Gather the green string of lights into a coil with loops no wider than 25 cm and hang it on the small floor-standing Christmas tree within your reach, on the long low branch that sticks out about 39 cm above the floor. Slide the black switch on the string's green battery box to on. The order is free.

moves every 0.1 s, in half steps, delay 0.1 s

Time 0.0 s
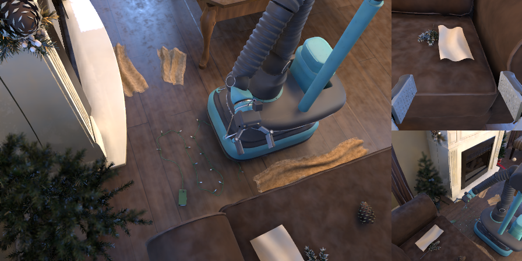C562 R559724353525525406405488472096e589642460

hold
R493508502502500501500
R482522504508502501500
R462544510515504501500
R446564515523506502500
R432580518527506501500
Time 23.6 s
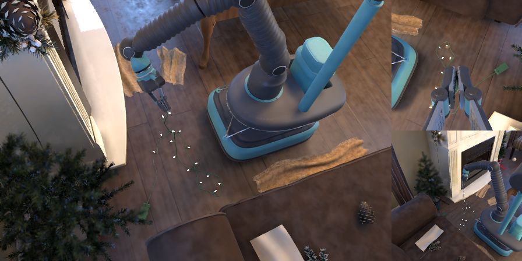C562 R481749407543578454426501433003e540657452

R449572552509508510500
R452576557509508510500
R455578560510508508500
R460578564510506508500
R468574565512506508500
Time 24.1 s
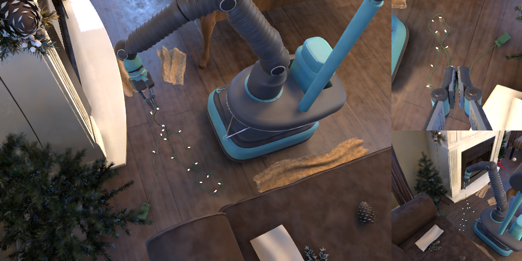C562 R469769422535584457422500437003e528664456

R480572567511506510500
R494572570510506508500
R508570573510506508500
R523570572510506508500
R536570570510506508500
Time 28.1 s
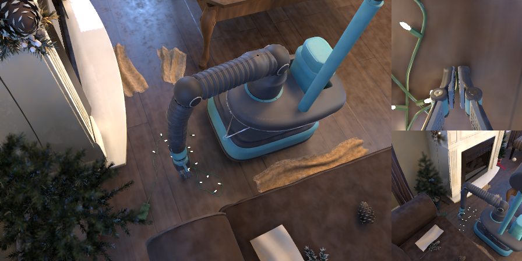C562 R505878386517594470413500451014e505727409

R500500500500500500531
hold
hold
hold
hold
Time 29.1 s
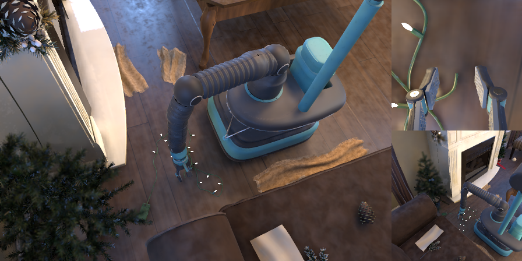C562 R505874386517594470413500451045e506724409

R517424500500492500500
R534418500500486500540
R558422499500476500540
R576430502500470500540
R585436501501466498540
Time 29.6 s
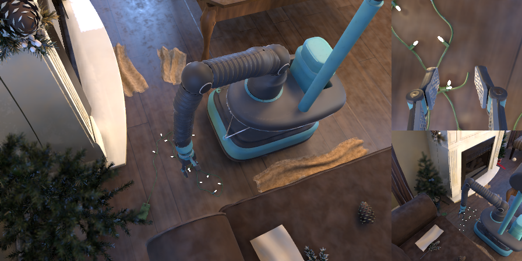C562 R516855386521594473422500438053e514704408

R587438499499464497540
R589438500499462497527
R589438500500462500500
R585438501500464500500
R578444501501468498500
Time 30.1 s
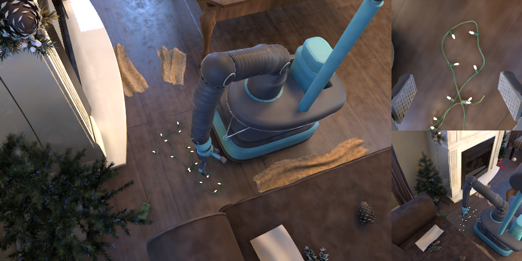C562 R539838385528594481446499416096e530687404

R561458501501476498500
R540472500501484498500
R519486500
R506496500
hold
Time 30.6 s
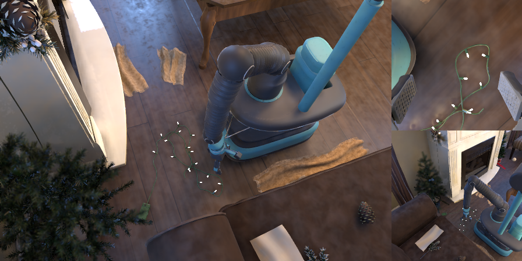C562 R548831385531594485457500410096e538681403

hold
R497516501500496500460
R497538503498494499460
R494568506499490497460
R489590507499488497500
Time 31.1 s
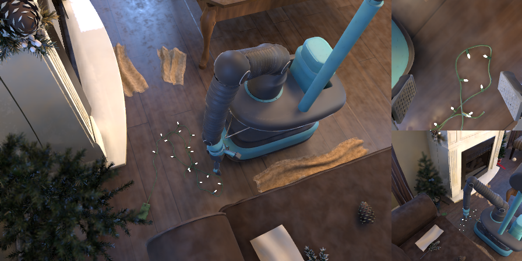C562 R547839386532594486461500408089e534688400

R488604509499486497460
R488608509499484497460
R489602507499486497476
R492590506498490499500
R494570504498494499500
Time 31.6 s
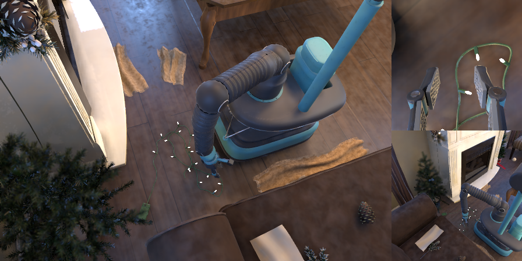C562 R545866388536593489472500404032e522715393

R495554502
R497544501
R500538500
R501528498
R498518499
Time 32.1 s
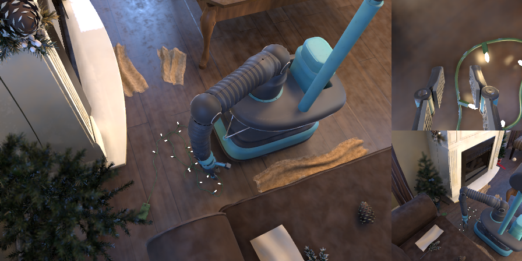C562 R545877388537592490473500404032e520727391

R498510499
hold
R500502500499500502490
R500502500499500502490
R500502500500500500490
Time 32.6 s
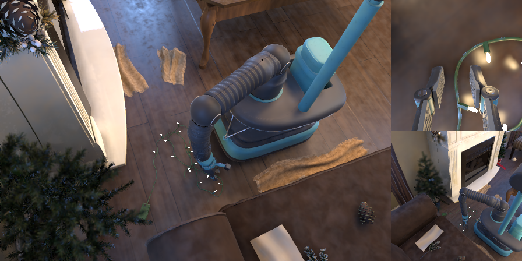C562 R545878388536593490473500404032e520728391

hold
R499504497500500500477
hold
hold
hold
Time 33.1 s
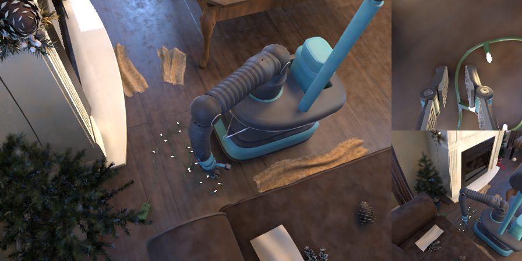C562 R544878388536593490474500404006e520728391

hold
hold
hold
hold
R496494505500494500500
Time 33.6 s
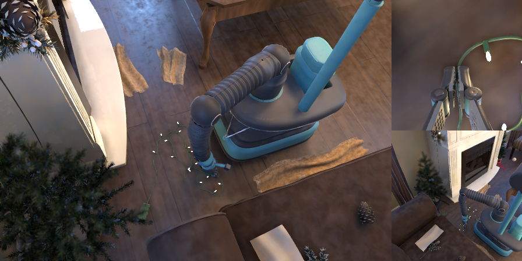C562 R544878388536593490474500404003e520728391

R487482512500486500500
R478464520500476500500
R472454526501470503500
R472454530501464503500
R473462533501462503500
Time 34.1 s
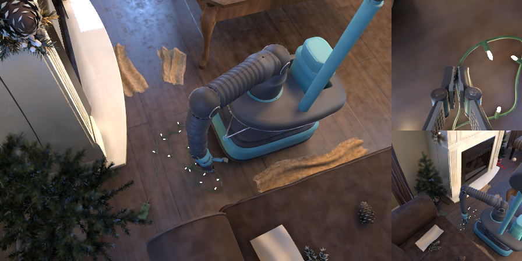C562 R538868394537593499499499400003e518719396

R477472530501460504500
R479478529500462506500
R481480529500462506500
R479478529500462506500
R480480527500462506500
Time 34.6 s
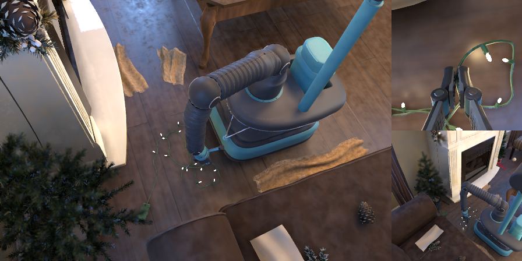C562 R533863401531595509530499404003e518711399

R482482527500462506500
R481488529499460504500
R481492529499460504500
R479496529499462502500
R479498529499462502500
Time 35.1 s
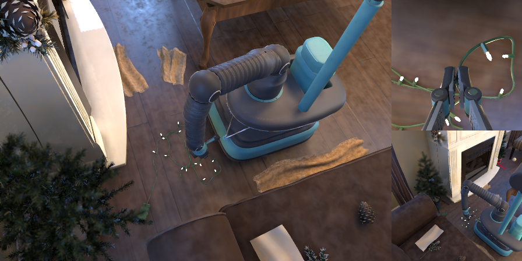C562 R528860409523596517561499421003e518708402

R481500529499462502500
R481500529499462504500
R479500529499460502500
R479500529499460502500
R479500529499462502500
